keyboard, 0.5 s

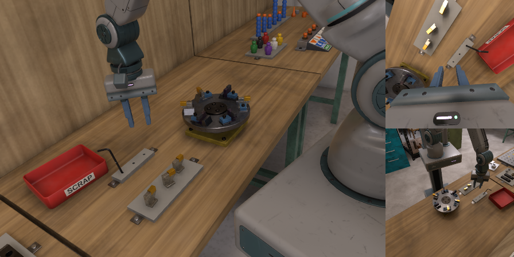R -170 388 645, 1 100 -1, -99 1 -14, 30. Base. Camera 525, -5 55 83, 100 10 0

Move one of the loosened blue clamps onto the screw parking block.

> d54 f1 w31 i1 e53 l1
